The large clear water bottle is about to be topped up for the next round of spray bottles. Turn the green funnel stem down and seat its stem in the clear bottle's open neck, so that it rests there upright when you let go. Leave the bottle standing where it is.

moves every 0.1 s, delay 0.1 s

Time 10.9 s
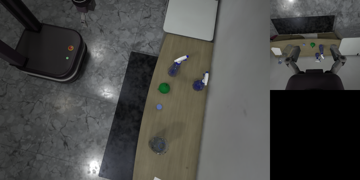C576 R451657364500600500522500598070e429608375

hold
R509500501502505496500
R523499502505513490500
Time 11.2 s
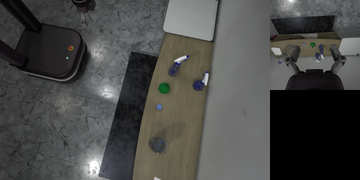C576 R452657365502600501525498597070e429608375

R535497503508520485500
R542494503510524482500
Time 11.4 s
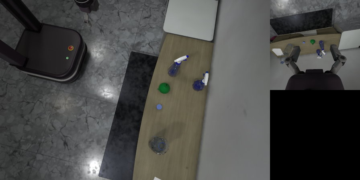C576 R460656365513599506538490592070e431608373

R543491502512527481500
R542488501515527482500
